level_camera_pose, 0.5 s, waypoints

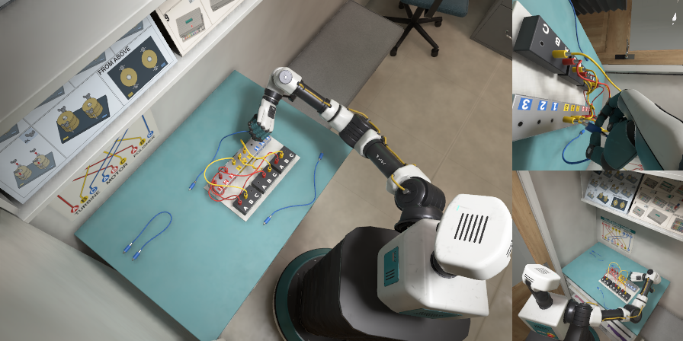R 36 1150 651, -69 68 -23, 26 -6 -96, 3, tips 18 32 106, 19 54 108, 6 44 67, -10 42 59, -21 40 54. Base. Camera 1272, 5 91 41, 100 -5 0
R509787413431568477526494404003t500500500i500500500m500500500r500500500l500500500 B500500500

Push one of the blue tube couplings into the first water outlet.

R509787413420559490508494400000t500502499i500496498m500500499r500500499
